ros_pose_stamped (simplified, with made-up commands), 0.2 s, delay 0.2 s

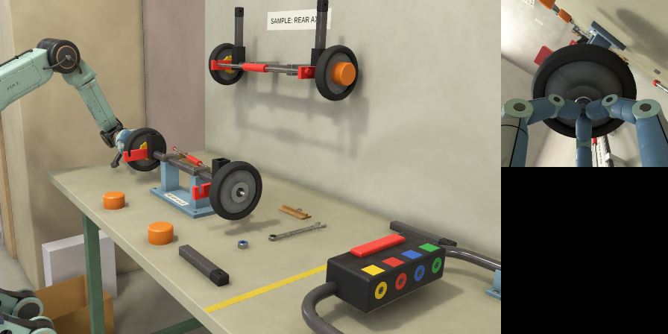R 473 -81 100, 0 -100 0, 100 0 -8, 7, tips 0 -13 132, 10 5 133, -10 5 133. Base. Camera -106 -1440 422, 58 78 -25, 81 -59 2
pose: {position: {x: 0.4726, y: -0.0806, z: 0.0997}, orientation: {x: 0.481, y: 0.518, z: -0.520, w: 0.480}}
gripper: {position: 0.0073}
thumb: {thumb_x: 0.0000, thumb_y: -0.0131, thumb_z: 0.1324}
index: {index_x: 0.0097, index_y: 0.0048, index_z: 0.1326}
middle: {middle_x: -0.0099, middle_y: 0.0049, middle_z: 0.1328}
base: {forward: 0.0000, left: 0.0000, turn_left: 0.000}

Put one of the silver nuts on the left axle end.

pose: {position: {x: 0.4728, y: -0.0816, z: 0.0996}, orientation: {x: 0.501, y: 0.500, z: -0.500, w: 0.500}}
gripper: {position: 0.0166}
thumb: {thumb_x: 0.0000, thumb_y: -0.0184, thumb_z: 0.1322}
index: {index_x: 0.0147, index_y: 0.0077, index_z: 0.1324}
middle: {middle_x: -0.0151, middle_y: 0.0078, middle_z: 0.1327}
base: {forward: 0.0000, left: -0.0002, turn_left: 0.000}
